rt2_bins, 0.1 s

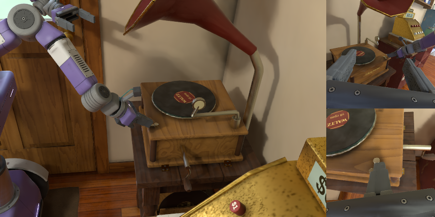R 658 -168 34, 74 19 -64, 25 -97 1, 0. L 439 191 251, 70 -71 -7, -71 -70 -3, 94. Camera 540 -1061 772, 15 79 -60, 99 -15 5

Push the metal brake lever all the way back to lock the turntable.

0 119 125 136 128 129 128 146 128 128 128 128 128 128 0
